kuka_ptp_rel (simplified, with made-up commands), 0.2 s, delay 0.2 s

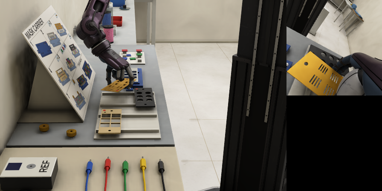R joints 74 48 -122 67 -36 58 56, 417 -258 57, -1 1 -100, -39 92 1, 56, tips 13 5 105, 20 74 105, 5 72 106, -9 34 53, -18 33 48. Torso joints 833. Base. Camera 1250 627 522, -67 -63 -38, -69 73 1

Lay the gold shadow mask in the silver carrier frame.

PTP_REL {A1 -0.47, A2 5.00, A3 -0.20, A4 5.48, A5 1.61, A6 -7.49, A7 5.50}
GRIP(52.4)
